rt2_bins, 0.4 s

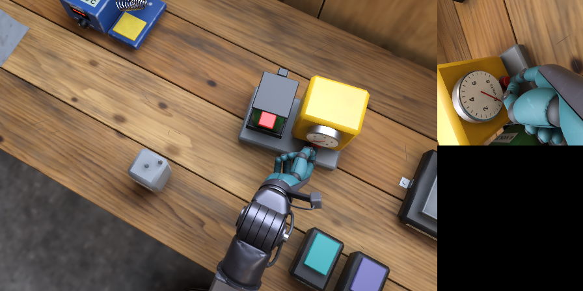R 94 -691 102, 34 -94 -2, -44 -14 -89, 0, tips 33 78 95, 29 110 116, 5 29 74, -8 26 69, -19 29 64. Camera 116 -395 878, 15 -25 -96, -87 -48 -1

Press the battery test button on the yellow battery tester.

0 119 182 143 128 128 128 255 128 128 128 128 128 128 128 128 128 128 128 128 128 128 128
